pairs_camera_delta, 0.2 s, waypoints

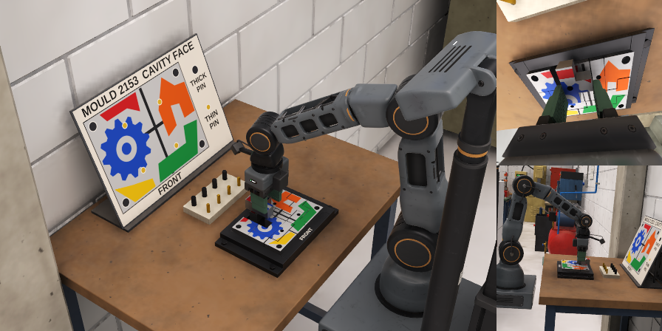R 42 79 1669, 1 78 62, 62 -49 61, 43. Base. Camera 1165, -2 -79 -62

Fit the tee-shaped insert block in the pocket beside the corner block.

position x=-2 y=+12 z=-18 rotation rx=-0.5 ry=-1.2 rz=-0.8 grip=-11 | base forward=+0 left=+0 turn_left=+0.0
